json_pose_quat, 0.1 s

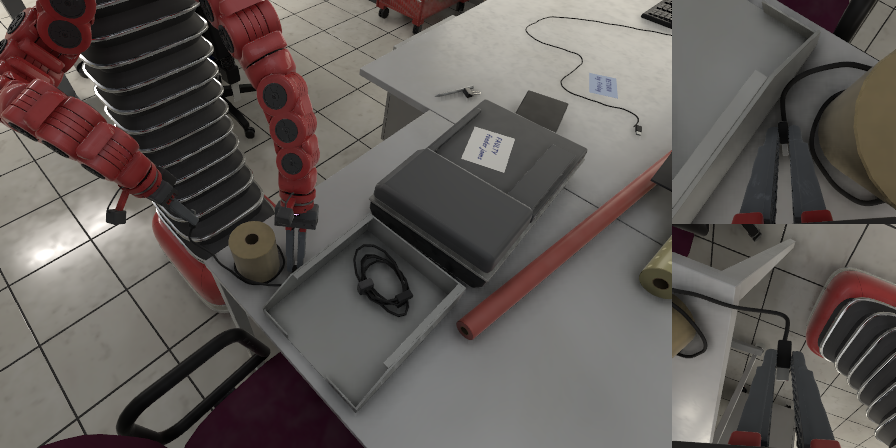R 398 -210 58, 5 31 -95, -96 -24 -13, 14. L 626 -107 19, 28 -35 -89, -77 -64 0, 9. Camera 981 -352 730, -42 43 -80, 69 72 2
{"right": {"position": [0.398, -0.210, 0.058], "rotation": [0.139, -0.783, 0.602, 0.073], "gripper": 0.014}, "left": {"position": [0.626, -0.107, 0.019], "rotation": [0.099, 0.881, -0.412, 0.208], "gripper": 0.009}}

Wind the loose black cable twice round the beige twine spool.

{"right": {"rotation": [0.138, -0.783, 0.602, 0.074], "gripper": 0.000}, "left": {"position": [0.626, -0.107, 0.020], "rotation": [0.099, 0.882, -0.412, 0.208], "gripper": 0.020}}
